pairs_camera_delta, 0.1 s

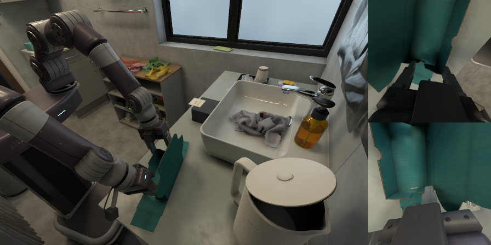R -80 217 537, 56 55 62, 82 -32 -47, 0. L -84 105 668, 26 80 54, -93 5 38, 70. Base. Camera 559, -7 -76 -64

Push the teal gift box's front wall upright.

R: position x=+1 y=+7 z=+6 rotation rx=+0.1 ry=-0.5 rz=+0.5 grip=+1 | L: position x=+2 y=-1 z=+3 rotation rx=+0.1 ry=+2.0 rz=+0.2 grip=+24 | base forward=+0 left=+0 turn_left=+0.0
